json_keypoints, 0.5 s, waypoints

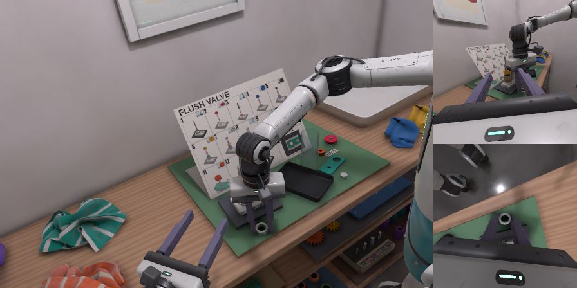R 451 43 31, 0 0 -100, 84 55 0, 34. L 502 191 177, 15 -99 0, -99 -15 0, 75. Base. Camera 162 523 682, 53 -65 -55, -83 -54 -15
{"right": {"points": [451.1, 43.7, 150.8, 428.2, 28.7, 30.8, 473.4, 58.2, 30.7]}, "left": {"points": [484.0, 309.4, 177.3, 455.3, 183.6, 176.7, 549.1, 198.0, 176.8]}, "base": [0.0, 0.0, 0.000]}

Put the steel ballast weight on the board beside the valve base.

{"right": {"points": [451.4, 43.6, 146.6, 424.0, 25.9, 26.8, 477.7, 60.8, 26.4]}, "left": {"points": [483.9, 309.4, 177.2, 455.3, 183.6, 176.7, 549.0, 198.0, 176.8]}, "base": [-0.1, 0.0, 0.000]}
